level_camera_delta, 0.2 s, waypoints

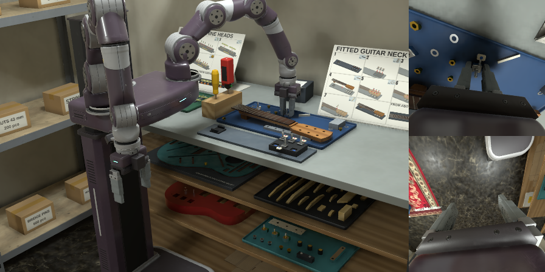R -231 681 1259, 0 100 0, 61 0 79, 94. L 305 743 1987, 0 100 0, 84 0 -54, 26. Base. Camera 767, -2 39 92, 100 5 0

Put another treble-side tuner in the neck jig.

R500500500500500500500 L500500500500500500487 B500500500
